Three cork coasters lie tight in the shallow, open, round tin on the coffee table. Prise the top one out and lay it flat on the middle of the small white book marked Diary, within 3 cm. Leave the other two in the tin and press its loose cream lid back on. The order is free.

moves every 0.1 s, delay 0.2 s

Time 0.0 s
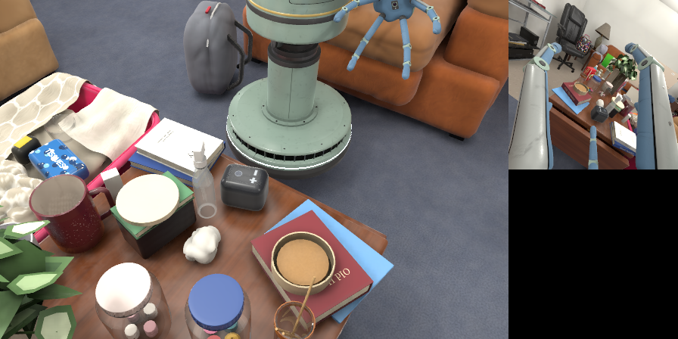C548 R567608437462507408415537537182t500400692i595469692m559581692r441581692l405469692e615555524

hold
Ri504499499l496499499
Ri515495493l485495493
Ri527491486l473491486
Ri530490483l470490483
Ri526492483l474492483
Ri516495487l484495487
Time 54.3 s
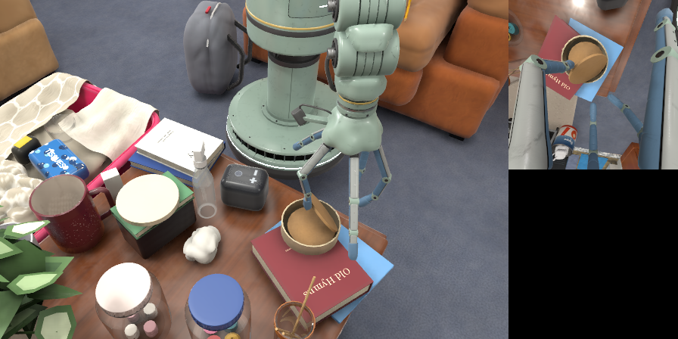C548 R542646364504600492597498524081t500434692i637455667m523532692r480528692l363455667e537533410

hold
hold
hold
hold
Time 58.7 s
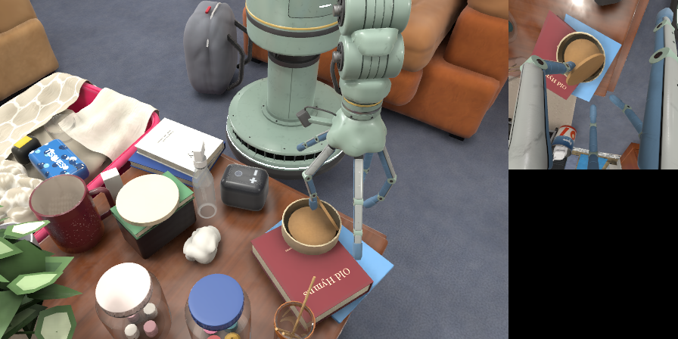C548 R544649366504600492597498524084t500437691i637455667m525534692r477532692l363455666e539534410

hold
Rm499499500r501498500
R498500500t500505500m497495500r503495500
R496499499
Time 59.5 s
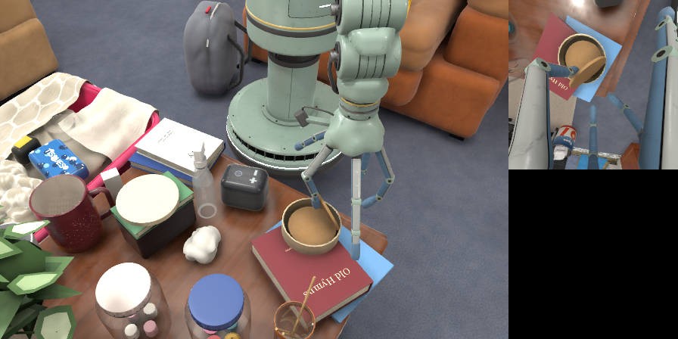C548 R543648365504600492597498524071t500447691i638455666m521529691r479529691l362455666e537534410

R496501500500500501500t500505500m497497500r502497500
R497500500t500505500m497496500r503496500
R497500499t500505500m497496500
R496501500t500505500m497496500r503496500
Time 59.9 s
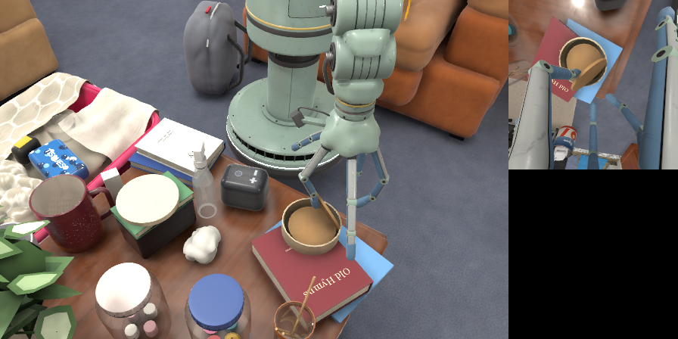C548 R541649365503600492597499524059t500454691i638455666m518525691r482525691l362455666e537534410

R497501500t500505500m497496500r503496500
R497500500t500505500m497496500r503496500
R497500500t500505500m497496500r503496500
R497501500t500505500m497496500r503496500
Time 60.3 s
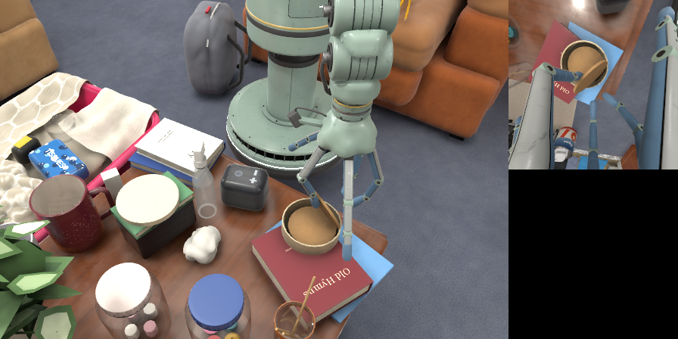C548 R540649365503600492597499525046t500460691i638455666m514519691r486519691l362455666e536535410

R497501500t500505500m497496500r503496500
R496501500t500505500m497496500r503496500
R496501500t500505500m497496500r503496500
R497501500t500505500m497496500r503496500
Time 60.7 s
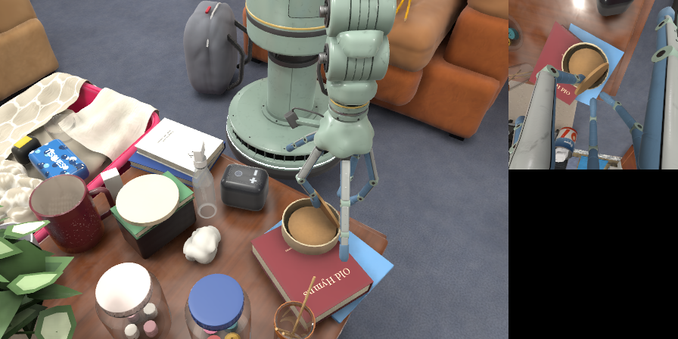C548 R538649365503600492597499524033t500467691i638455666m510514691r489515691l362455666e535535410

R497500500t500505500m497496500r503496500
R497500500t500505500m497496500r503496500
R497501499t500505500m497496500r503496500
R497501499t500505500m497496500r503496500
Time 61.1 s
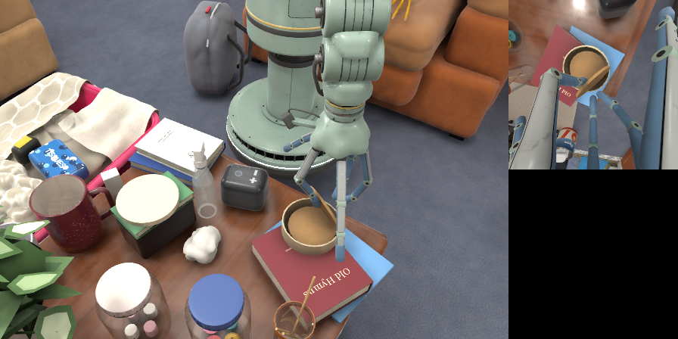C548 R537649365503600492597499524021t500474691i638455666m507509691r493509691l362455666e534535410

R496501500t500505500m497496500r503496500
R496500501t500505500m497495500r503495500
R497500500t500505500r504495499
R497500500500500501500t500505500
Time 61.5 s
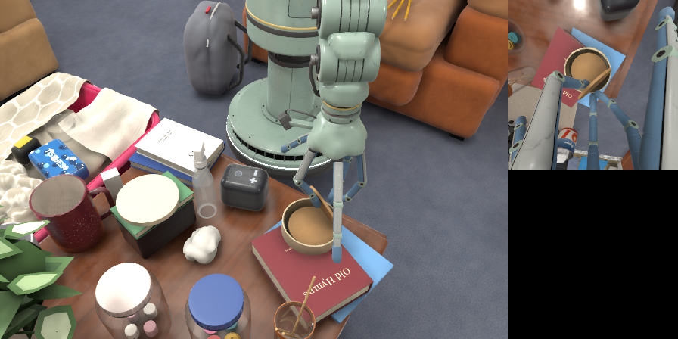C548 R535650365503600492597499525011t500480692i638455666m505506692r495507692l362455666e533535410

R497500500t500505500m497496498
R498500500t500505500
R498500500t500505500
R498500500t500501499r503496498
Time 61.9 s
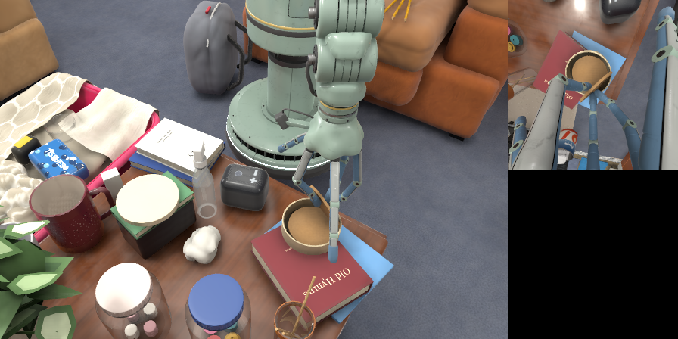C548 R534649365503600492597500525006t500487692i638455666m504506693r496506693l362455666e533535410

Rt500504498i499500501m495493497r505493497l501500501
R499501500t500509496i493502506m493490495r507490495l507502506
R499500500t500511496i491503508m491488494r509488494l509503508
R499500500t500510496i491503507l509503507
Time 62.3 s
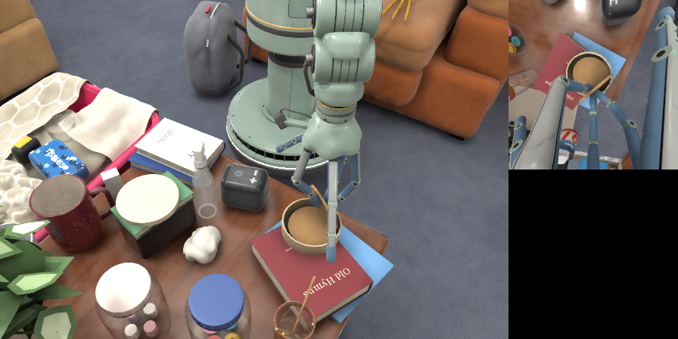C548 R533649365503600492597500525004t500489691i637455667m504505693r496506693l363455666e532535410

Rt500510496i491503507l509503507
R501501501i491503507l509503507
R503501501i491503506l509503506
Ri490503506l510503506
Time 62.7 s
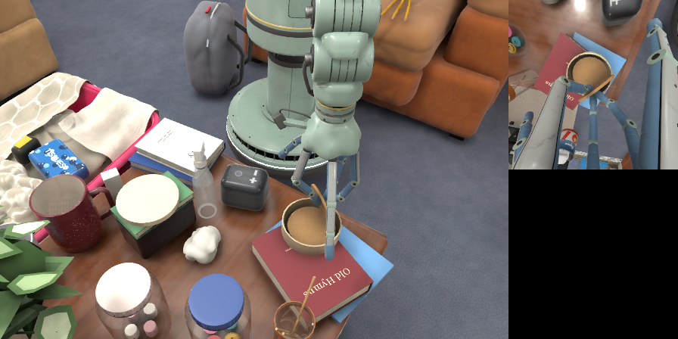C548 R533649365503600492597500525003t500491691i625459677m504505693r496506693l375459676e532535410

R502501500i491503506l510503506
Ri490503506l510503506
Rl509503505
Ri497501501
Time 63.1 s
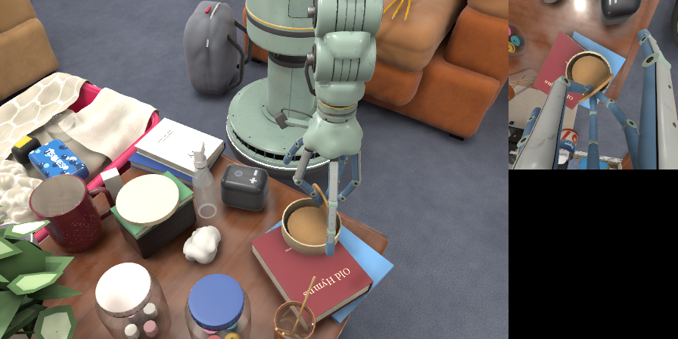C548 R534649365503600492597500525002t500491691i613463685m504505693r496506693l387463685e533535410

Ri498501501l503501501
Ri497501501l503501501
Re505500500
Ri497501501e509502501
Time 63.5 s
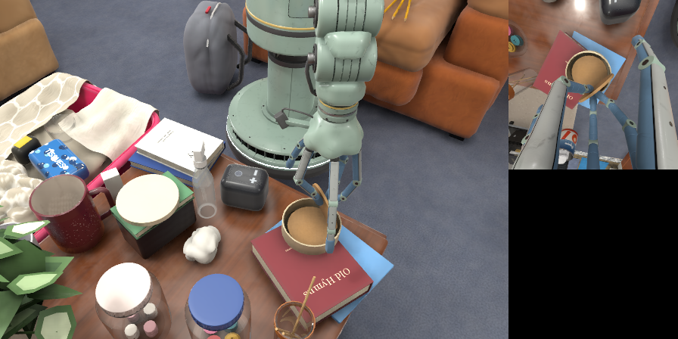C548 R534649365503600492597500525002t500491691i607465688m504505693r496506693l395466689e533535410

Ri498501501
Rl501500500e509503502
R500501500e509505504
Re511505503
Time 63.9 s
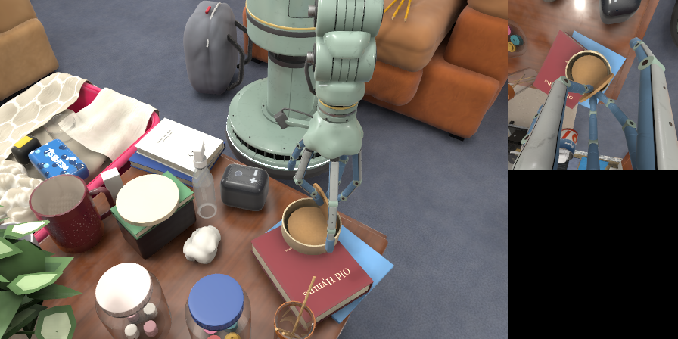C548 R534649365503600491597499524002t500491691i603466689m504505693r496506693l397466689e535536411

R500500500
Re510508505
R500496500
R498490499
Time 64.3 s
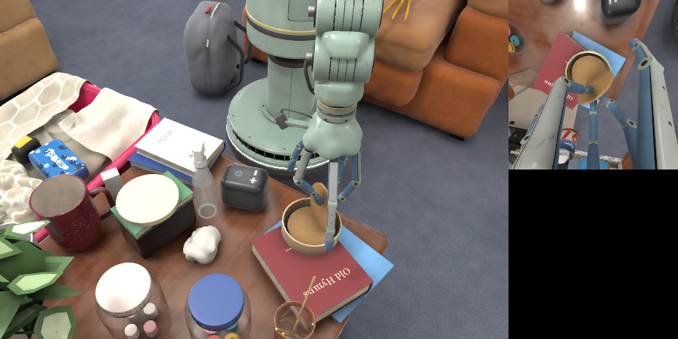C548 R534650365503600492597499524002t500492690i603467690m504505693r496506693l398467689e538538412

R497481499
R499472501500502501500
R496468507500506501500e502471509
R493463514499511500500e498464516
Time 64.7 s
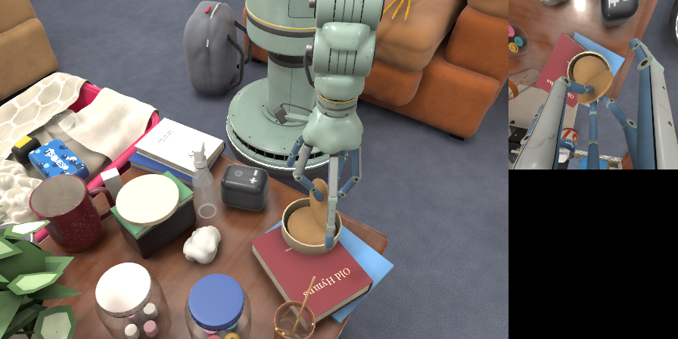C548 R534644365502600491597500524002t500492690i603467690m504505693r496506693l398467689e539532413

R487464521499514499500
R482473528499516498500
R479482534499517496500e461469527
R478487536499518495500e450471527
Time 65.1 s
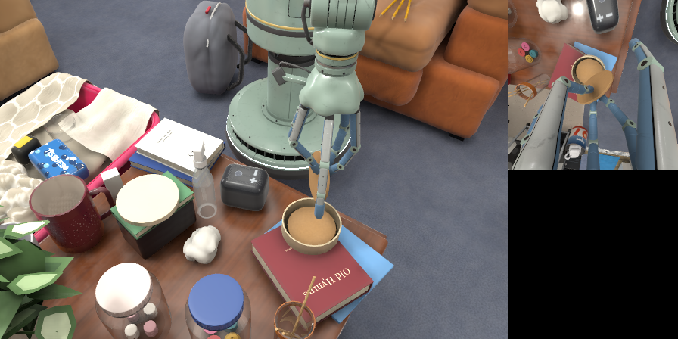C548 R529629372502599489600499508002t500492690i603467690m504505693r496506693l398467689e533516423

R477486534498518495500e446474528
R478486533498517495500e448477528
R477488532498517495500e452479527
R475492532498517495500
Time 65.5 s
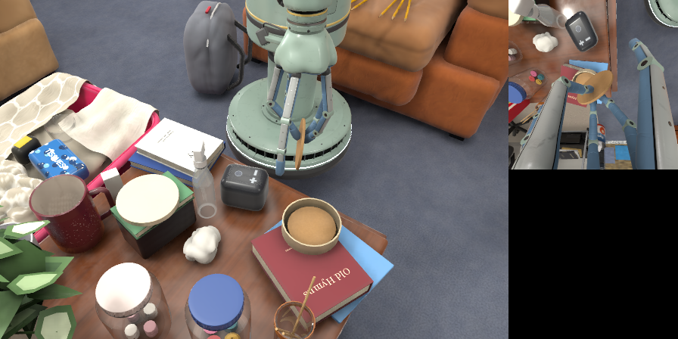C548 R521623386505599484598492482002t500492690i603467690m504505693r496506693l398467689e512505435

R474495530497517494500
R473498528497517493500
R473501527497517493500
R474502524497516494500
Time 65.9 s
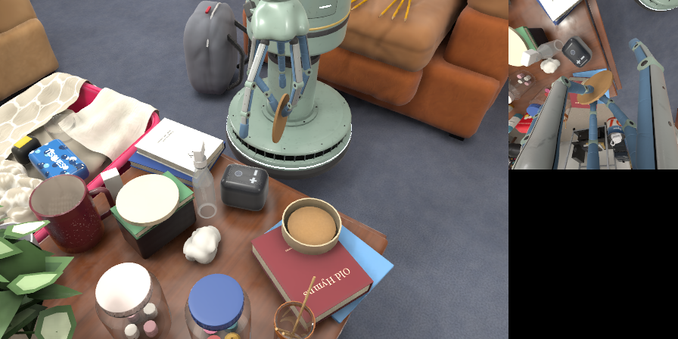C548 R511620399507597477590484459002t500492690i603467690m504505693r496506693l398467689e496499445

R475504523496516494500
R475506523496517493500
R475507523496517493500
R474508521496516494500
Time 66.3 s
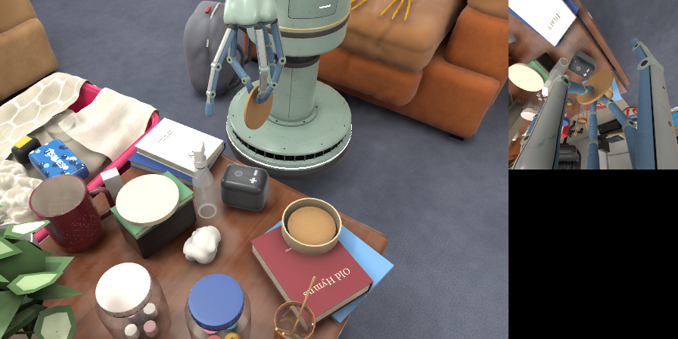C548 R501621408509595470575473440002t500492690i603467690m504505693r496506693l398467689e486498453

R474509521495516494500
R472510519495516493500
R470513518495515493500
R467519517494515493500
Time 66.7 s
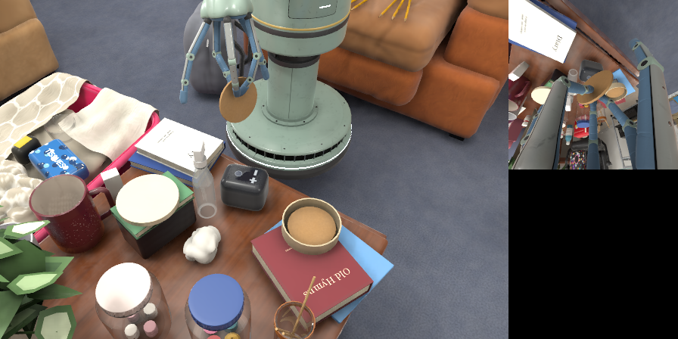C548 R489624416510591460555462426002t500492690i603467690m504505693r496506693l398467689e475502462

R465521513493514493500
R466521508494512493500
R466523506495510494500
R464526505495509495500e478527505
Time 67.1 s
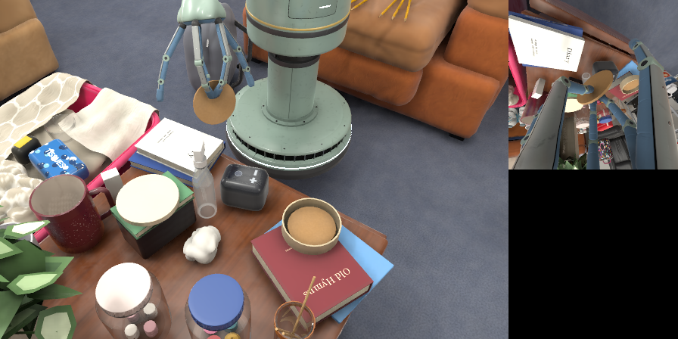C548 R476631422511586450534450420002t500492690i603467690m504505693r496506693l398467689e458517481

R461529504494508494500
R468527502494507493500
R479520501495505494500
R488510500497503498500
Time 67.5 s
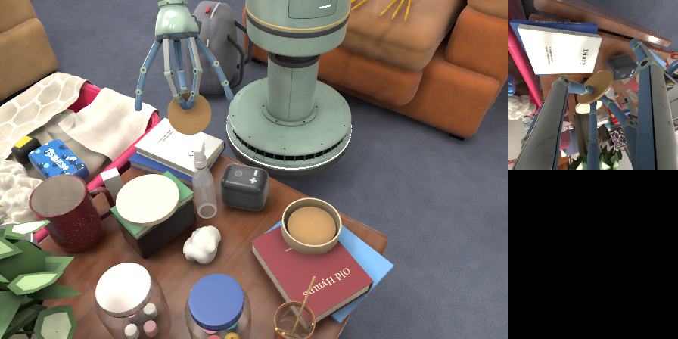C548 R461642424511581443519442421002t500492690i603467690m504505693r496506693l398467689e449528481

hold
hold
hold
R499506499
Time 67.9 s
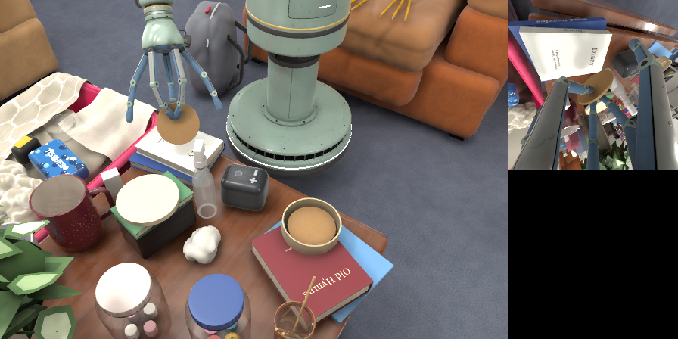C548 R457646424512579439514438423002t500492690i603467690m504505693r496506693l398467689e447532482

R499511498
R499514498
R499515499
R499515499
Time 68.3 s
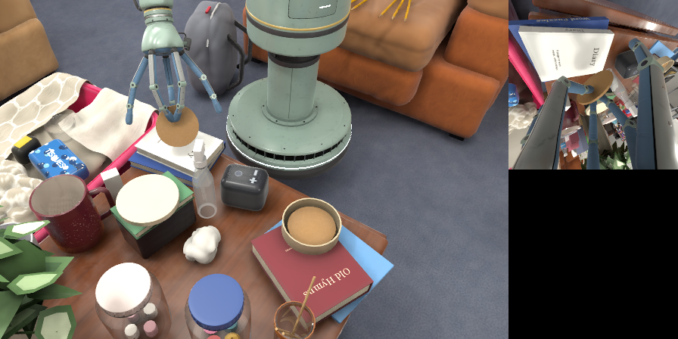C548 R456648423511579439514438423002t500492690i603467690m504505693r496506693l398467689e447536480

R499512499
R500507500500501501500
hold
R500500500
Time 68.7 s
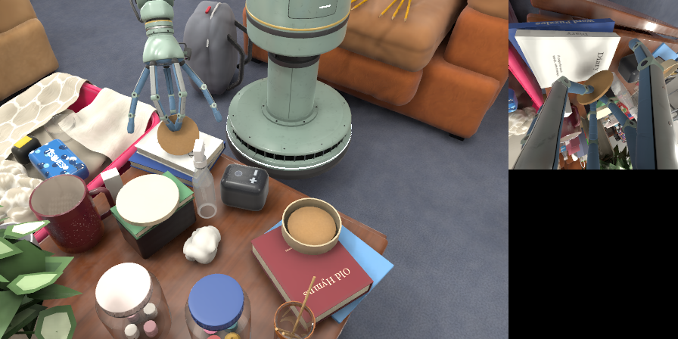C548 R456654422512579439514438423002t500492690i603467690m504505693r496506693l398467689e447541479

hold
Rt500506497m493491495r507491495
R499502504t500502499m498497498r502497498
R499503507t500499500m500501500r500501500
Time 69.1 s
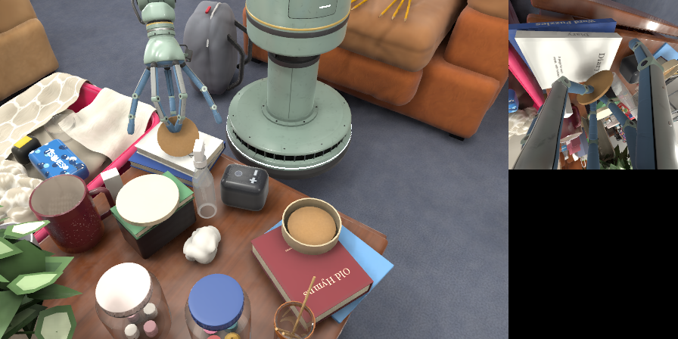C548 R456654422511579439514438423002t500492690i603467690m504505693r496506693l398467689e447541479

R499503508t500499500m501501500r499501500
R499503507t500498500m501501500r499501500
R499504506t500498500m501501500r499501500
R499504506t500494500i507498497m503505499r497504499l493498497
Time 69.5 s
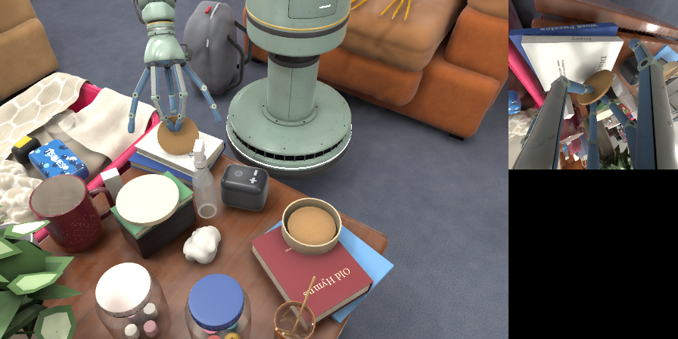C548 R455655425510579439514438423006t500491690i603467690m505507693r494508693l398467689e446542482

R499505507t500488501i520494489m507510499r493509499l479493489
R499505507t500484501i524492485m509513499r491512499l476492486
R499506506t500482501i523493484m510514499r490514499l480493486
R499506506i515495488l485495488
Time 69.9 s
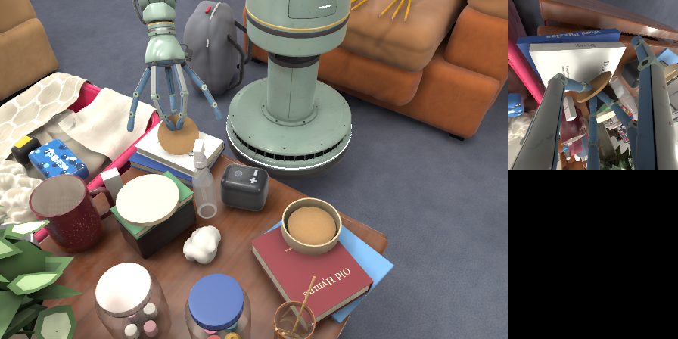C548 R455657428511579439514438423024t500480691i616462683m510514692r490514692l383462682e445544484

R499506505i509497492l490497491
R499506504t500498500i505498495m501501500r499501500l494498495
R499507502l497499497
R499507501
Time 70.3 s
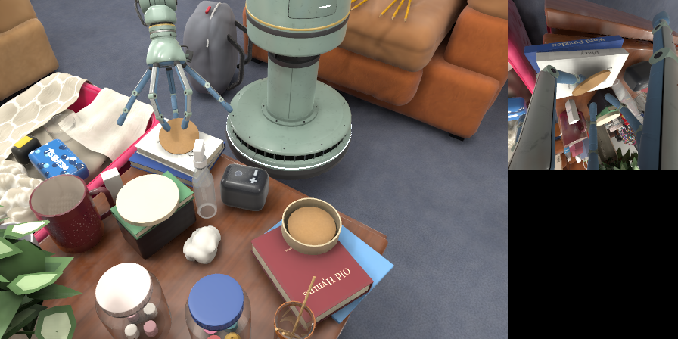C548 R455660430511579439514438423053t500465692i636456668m519526691r481526692l364456668e445547486

R500506501t500501500
R501505502l495499496
R500502506l497499497
R498499511l497499497
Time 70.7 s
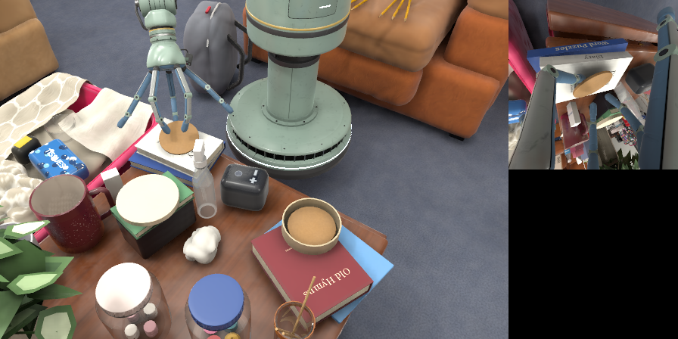C548 R454663431511579439514438423053t500465692i638455666m518525691r482525692l366456670e444549486

R497498517
R497498519
R497494517t500501500
R497489513t500503500
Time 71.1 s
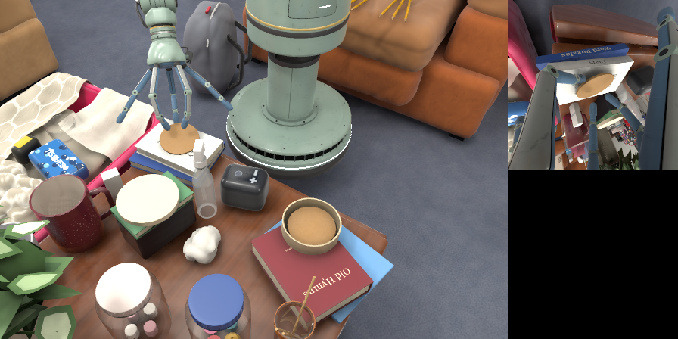C548 R454663436510579439514438423052t500466692i638455666m518525691r482525692l362455666e443549493

R498482511
R498478509
R499485505
hold
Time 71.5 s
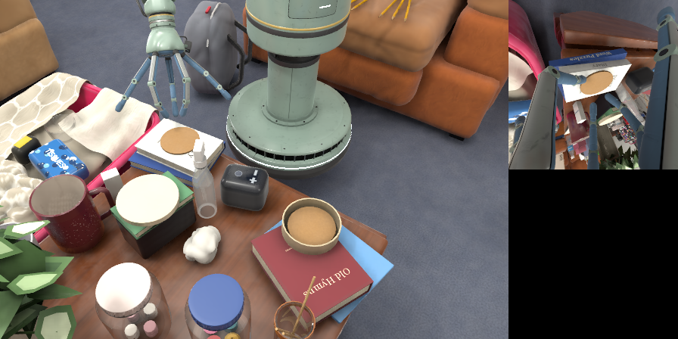C548 R452657442510579439514438423050t500469691i638455666m518525691r482525692l362455666e442542499

hold
R501491496502501500500t500497500m502502500r498502500
R502480491504504500500t500492500m505507500r495507500
R502468484506507500500t500487500m508511500r492511500
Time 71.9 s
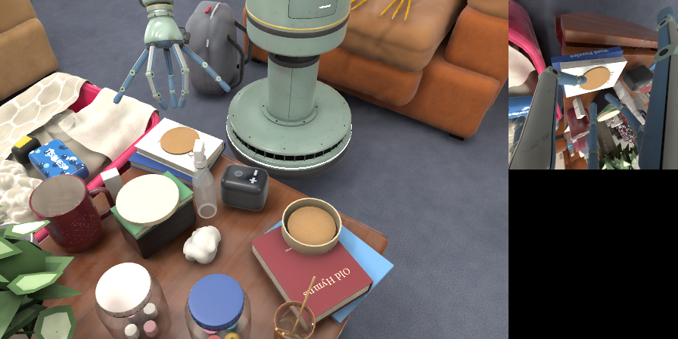C548 R452654443510579440514439422050t500469691i638455666m518525691r482525692l362455666e442539499

R503462479507509500500t500484500m509513500r490513500
R504460473508511500500t500483500m510514500r490514500
R505462469509511500500t500483500m510514500r490514500
R506466465509512499500t500484500m510514500r490514500
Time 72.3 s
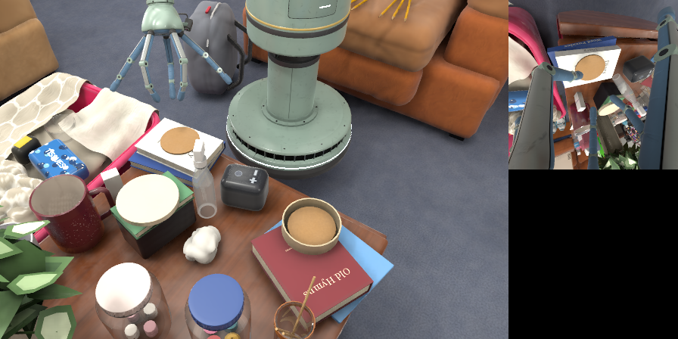C548 R453640436503584446505446416083t500452692i638455666m528538692r472538692l362455666e449522494

R505470463510514499500t500486500m509512500r491512500
R501474460511516500500
R502475456509517499500
R500482455508516498500
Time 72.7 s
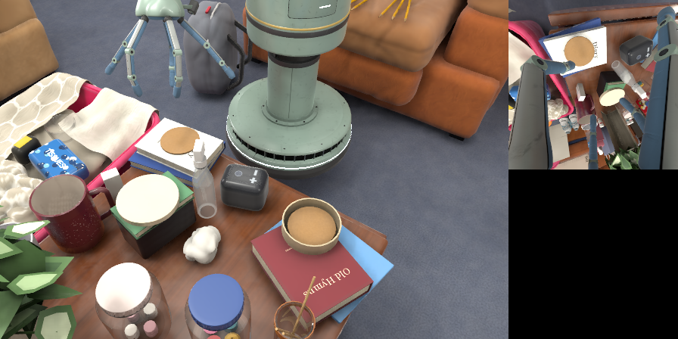C548 R454627422495591459488459410125t500431692i638455666m540555692r460556692l362455666e462505471

R501487454509516498500
R500495453509516498500e532503441
R500500451509516498500e534509434
R500505451508515498500e530517436
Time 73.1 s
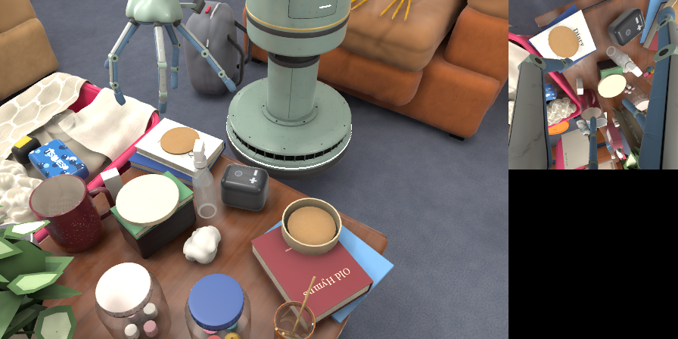C548 R454620404491596473464471411129t500429692i638455666m542557692r458557692l362455666e474503452

R500507453506514498500e524526446
R501507460505512498500e516527459
R502505470503509499500
R501503483501505499500
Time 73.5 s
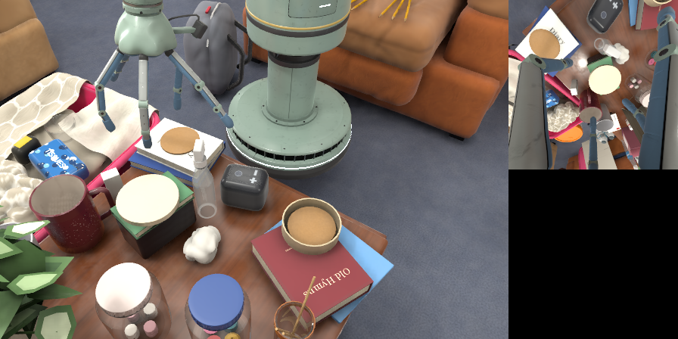C548 R455622385491599486445483418129t500429692i638455666m542557692r458557692l362455666e484512428

R500502494500502500500
hold
hold
hold
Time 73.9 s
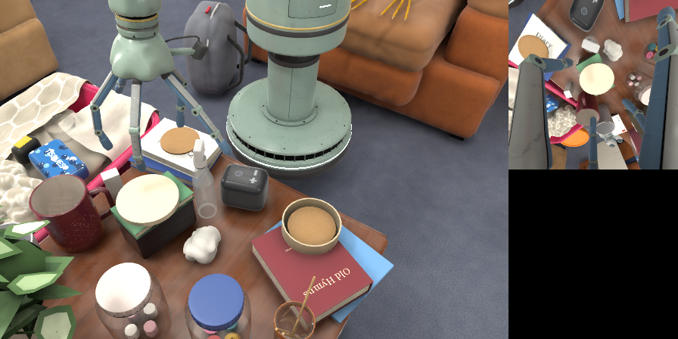C548 R455623379492599489439486422129t500429692i638455666m542557692r458557692l362455666e486517424

hold
Rt500499500
Rt500494501i494502506m503504501r497504501l507502506
Rt500485501i480507515m509512501r491512501l521507515
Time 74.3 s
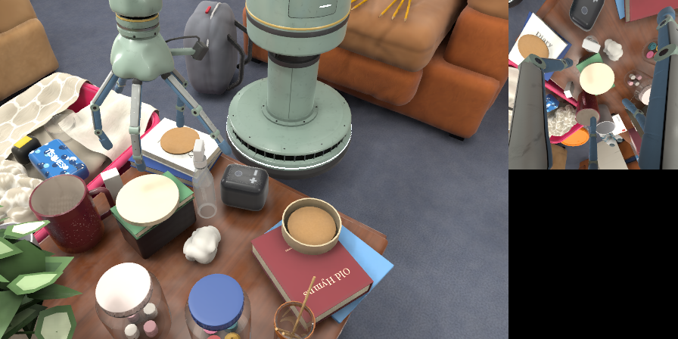C548 R455623379491599489439486422129t500429692i638455666m542557692r458557692l362455666e486516425

Rt500477500i466511522m514519500r486519500l534511521
Rt500478499i466511519m513518499r487518499l534511519
Ri478507510
Rt500494499r497504499l510503504
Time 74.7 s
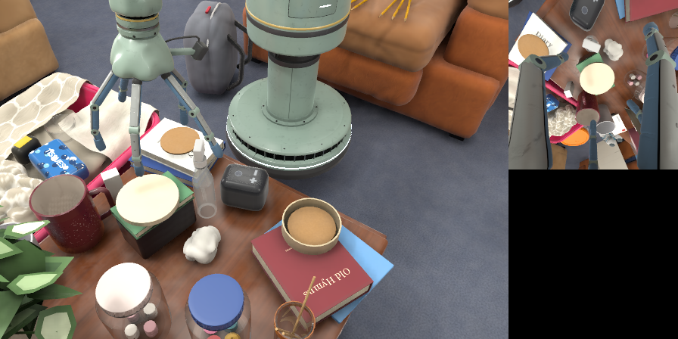C548 R455623379491599489439486422171t500408692i611464685m554574693r446574693l390464684e485516425

Rt500499500
Rt500501500
R500502499
R499509498501500499500
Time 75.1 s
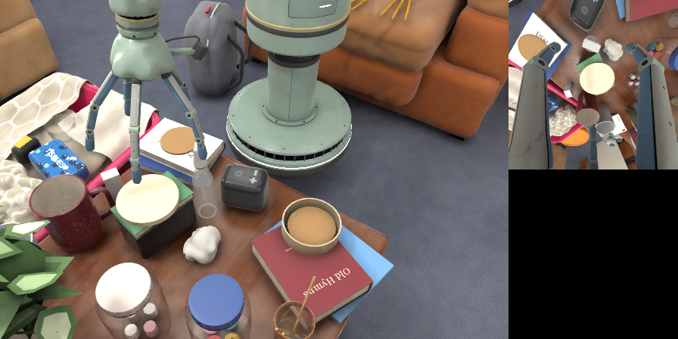C548 R455623379491599489439486422182t500398691i595469691m559581692r441581691l405469691e485516425

R498519497503500498500
R497529496504500497500
R496534495503500498500
R497535497502499498500
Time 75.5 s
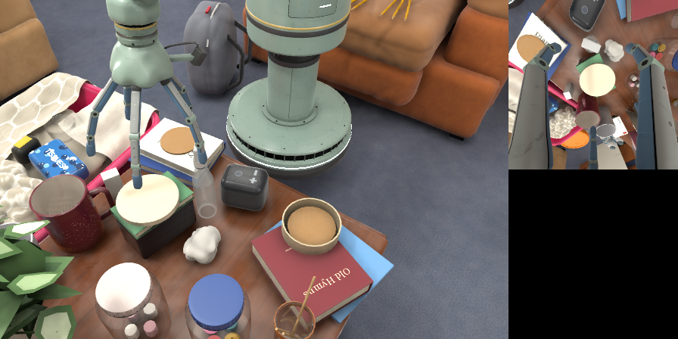C548 R455629378493599492439489421182t500400692i595469691m559581692r441581691l405469691e485526422

R498533498502499498500
R498530497e493536501
R499528498e492531502
R498521499e493524503
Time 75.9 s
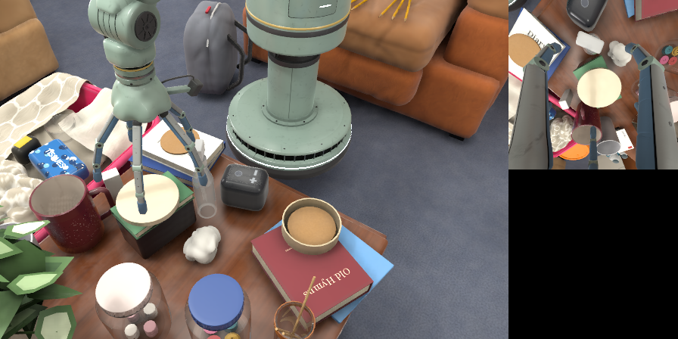C548 R454643377497600496440495421182t500400692i595469691m559581692r441581691l405469691e482546420

R499517499500500500500e495523506
R499513500e495517506
R500510500e496512506
R500505499499500500500e496504504
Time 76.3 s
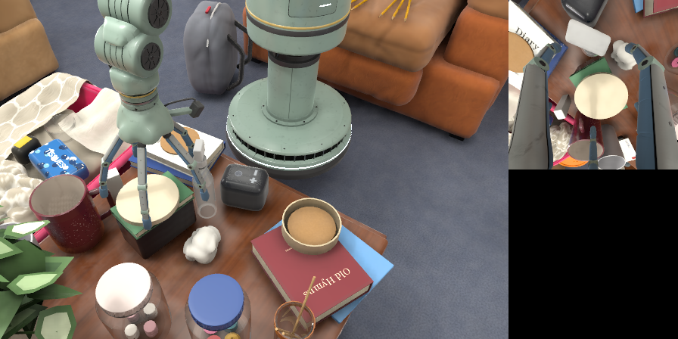C548 R453652377497600497439495421182t500400692i595469691m559581692r441581691l405469691e480557422

Re498500502
hold
hold
hold
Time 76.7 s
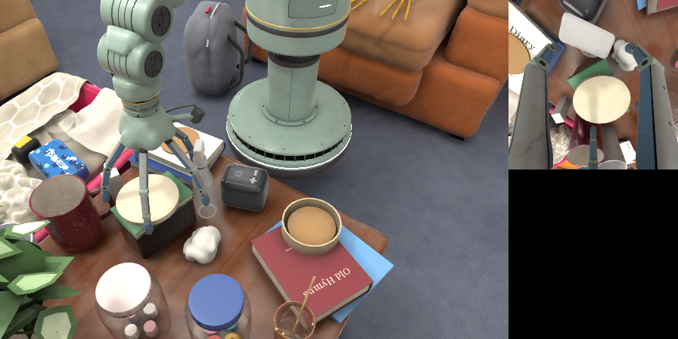C548 R454654377497600496439495421182t500400692i595469691m559581692r441581691l405469691e479558423

Rt500501500r501499500l501500500
Rt500506500i494502500m496495500r504495500l506502500
R500501500t500511500i489504500m493491500r507491500l511504500
R500502500t500511500i489504500m494491500r507490500l511504500e504501498
